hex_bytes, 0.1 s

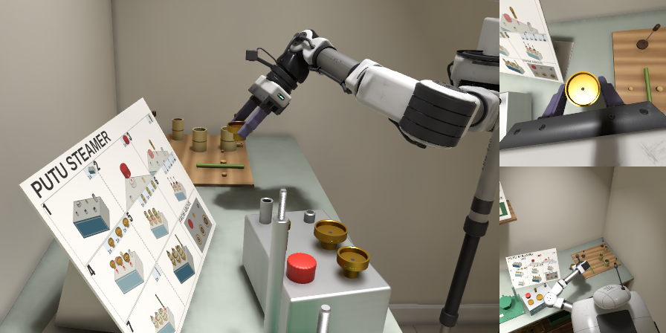R -6 286 952, -62 76 -18, -28 0 96, 57. Camera 473, 2 37 93, 100 -6 0

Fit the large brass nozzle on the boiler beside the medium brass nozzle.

8116C97FA8498027A4899
